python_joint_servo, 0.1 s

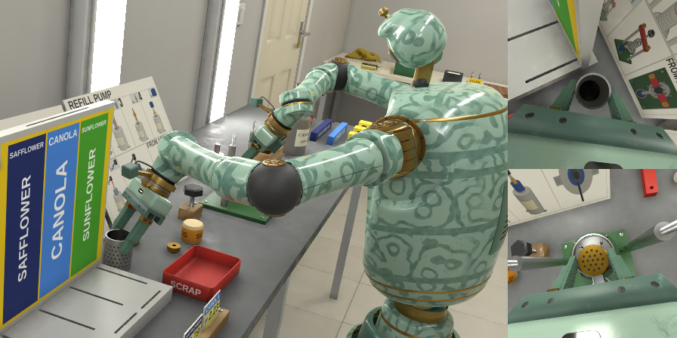R joints 112 12 -100 110 -148 98 65, 521 20 118, 53 7 -85, 14 -99 0, 55. L joints 83 75 -78 104 -161 102 61, 526 518 58, 25 46 -85, 87 -50 -1, 56. Torso joints 210. Base. Camera -173 1468 639, 40 -86 -32, -88 -46 15
right.servo_j([1.947, 0.217, -1.737, 1.928, -2.587, 1.702, 1.127])
right.gripper.move(0.055)
left.servo_j([1.443, 1.311, -1.356, 1.822, -2.804, 1.774, 1.065])
left.gripper.move(0.056)
torso.move(0.210)
base.move(0.000, 0.000, 0.000)

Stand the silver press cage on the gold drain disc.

right.servo_j([1.928, 0.210, -1.743, 1.888, -2.594, 1.676, 1.113])
right.gripper.move(0.046)
left.servo_j([1.444, 1.310, -1.358, 1.821, -2.806, 1.777, 1.063])
left.gripper.move(0.046)
